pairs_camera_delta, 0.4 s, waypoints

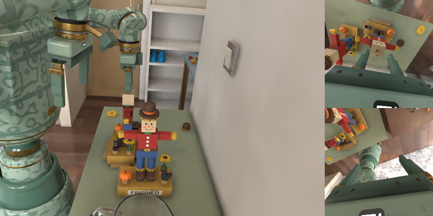R -202 -43 547, -17 86 49, -12 47 -87, 110. L -117 -83 852, -6 87 49, -5 -49 87, 52. Base. Camera 635, 8 -87 -48

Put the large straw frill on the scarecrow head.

R: position x=+0 y=+0 z=+0 | L: position x=-3 y=-49 z=+38 | base forward=+0 left=+0 turn_left=+0.0
